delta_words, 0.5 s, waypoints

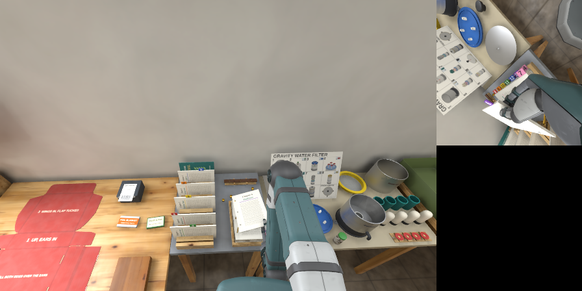R 212 862 380, -5 -11 99, 12 99 12, 2, tips 15 37 124, 21 52 125, 5 55 125. Base. Camera 1028, 0 70 72, 100 0 0

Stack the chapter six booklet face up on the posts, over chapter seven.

R left 12 down 12 near 11 tipaway 1 ccw 2 close 2t504512496i500496498m500496499 B500500500
